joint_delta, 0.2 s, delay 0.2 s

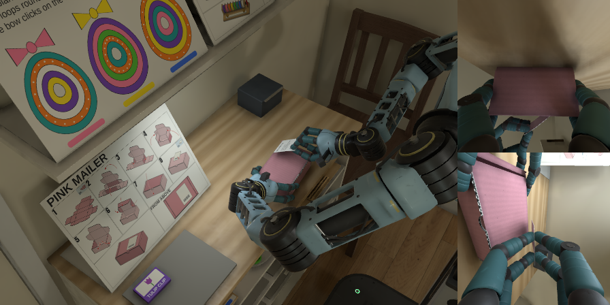R joints 42 29 -102 108 -25 -81 102, 436 -42 119, 86 6 -50, 50 3 87, 0, tips 18 -5 131, 19 7 131, -19 7 130, -19 -5 130. L joints 41 37 -82 70 -47 38 -11, 447 62 40, 5 -82 -57, 100 7 0, 108, tips 18 62 130, 19 -62 131, -19 -62 131, -19 61 131. Torso joints 853. Base. Camera 46 809 1066, 41 -54 -73, -80 -60 -1

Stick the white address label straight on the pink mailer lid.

R494461500472503490499500t500507496i500487494m500487493r500511495 L500501499502499498500485t500489503i500517504m500516504r500486503 B500500500
